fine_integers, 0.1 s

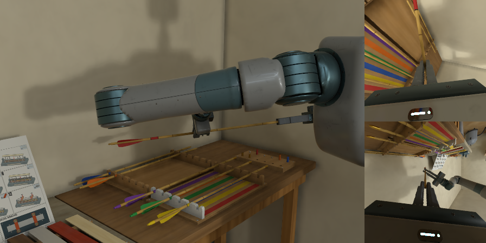R 541 -95 247, 24 97 -10, -93 26 27, 9. L 626 225 211, 74 -25 -62, 63 -8 77, 7. Base. Camera -620 803 581, 90 -38 -23, -39 -92 0
54099,-9483,24694,-9114,15710,11799,863,62558,22544,21111,17924,14678,5946,748,0,0,0

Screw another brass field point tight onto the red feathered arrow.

54090,-9549,24705,-9130,15728,11785,1963,62559,22606,21127,17927,14658,5920,48,1,-10,-3
